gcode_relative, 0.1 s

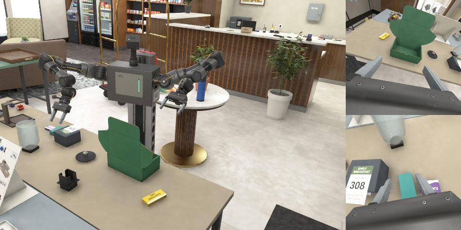R 528 -336 92, 67 -6 -74, -10 -100 0, 64. L 448 405 263, 84 -22 -50, -23 -97 4, 110. Base. Camera 1927 824 904, -88 -24 -40, -28 96 5

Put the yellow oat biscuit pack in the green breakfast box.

G4 P0
